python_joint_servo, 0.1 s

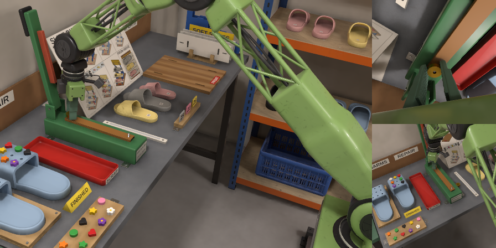R joints 4 47 84 6 46 -57, 986 -53 71, 6 7 -100, -75 66 0, 26. Torso joints 566. Camera 258 909 834, 28 -79 -54, -92 -39 10
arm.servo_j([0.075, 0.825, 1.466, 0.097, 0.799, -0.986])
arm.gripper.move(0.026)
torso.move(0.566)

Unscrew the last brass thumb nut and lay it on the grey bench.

arm.servo_j([0.074, 0.825, 1.468, 0.093, 0.793, -0.922])
arm.gripper.move(0.041)
